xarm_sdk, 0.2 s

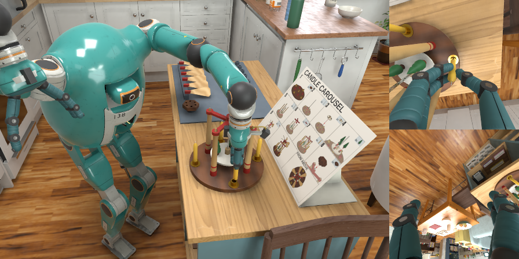R 334 -387 339, 34 0 -94, 0 100 0, 126, tips 0 -75 146, 12 74 147, -12 74 147. L 628 -23 117, 2 3 -100, 46 -89 -2, 2, tips 0 10 145, 12 -9 146, -12 -10 146. Base. Camera 901 -633 728, -46 66 -60, 82 58 1
right.set_servo_cartesian([333.8, -386.8, 338.8, 180.0, 20.1, -179.8])
right.set_gripper_position(850)
right.move_thumb(0.0, -74.9, 145.6)
right.move_index(11.5, 73.7, 146.7)
right.move_middle(-11.5, 73.6, 146.7)
left.set_servo_cartesian([628.4, -22.9, 117.2, -178.7, -1.9, 27.5])
left.set_gripper_position(15)
left.move_thumb(0.0, 10.0, 145.0)
left.move_index(11.5, -9.1, 146.3)
left.move_middle(-11.5, -9.5, 146.1)
base.move(0.0, 0.0, 0.0)

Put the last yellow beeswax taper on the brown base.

left.set_servo_cartesian([628.3, -23.0, 115.2, -178.8, -1.2, 27.5])
left.set_gripper_position(0)
left.move_thumb(0.0, 2.3, 142.0)
left.move_index(11.5, -1.8, 143.6)
left.move_middle(-11.5, -3.0, 143.7)
base.move(-0.1, 0.0, 0.0)
